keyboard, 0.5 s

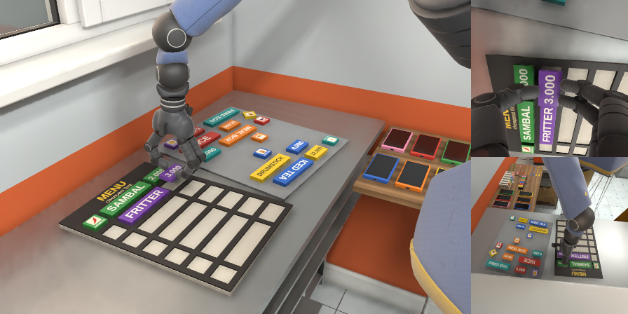R -161 611 1016, -6 100 -1, 88 5 -47, 32, tips 0 -28 159, 15 26 160, -15 26 160. Base. Camera 661, 0 49 87, 100 0 0

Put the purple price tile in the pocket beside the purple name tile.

> f18 x15
